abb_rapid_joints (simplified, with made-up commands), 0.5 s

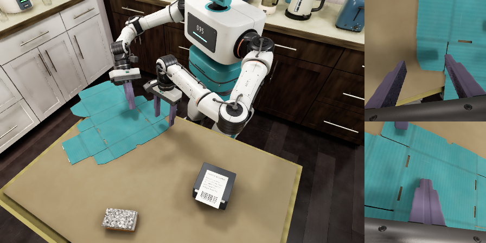R joints 60 40 -65 105 -98 60 -48, 487 -23 919, 17 63 -75, 94 13 32, 0. L joints 79 35 -80 120 76 -98 100, 399 117 919, 13 2 -99, 31 -95 2, 71. Torso joints 362. Base. Camera 675 717 1632, -35 -57 -75, -85 52 0
T_ROB_R: MoveAbsJ [60.2,40.5,-65.2,105.1,-97.9,60.4,-48.4], v10, fine, tool0;
T_ROB_R: g_MoveTo 0.0;
T_ROB_L: MoveAbsJ [78.9,35.4,-80.1,119.5,76.3,-97.6,100.1], v10, fine, tool0;
T_ROB_L: g_MoveTo 71.1;
Set_torso [362.0];
Set_base [0.0,0.0,0.0];

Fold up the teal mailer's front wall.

T_ROB_R: MoveAbsJ [63.4,32.5,-63.3,84.5,-91.0,62.9,-54.3], v200, fine, tool0;
T_ROB_L: MoveAbsJ [82.1,34.3,-79.8,84.1,81.1,-95.0,55.3], v400, fine, tool0;
T_ROB_L: g_MoveTo 76.0;
Set_base [0.0,-0.1,0.0];
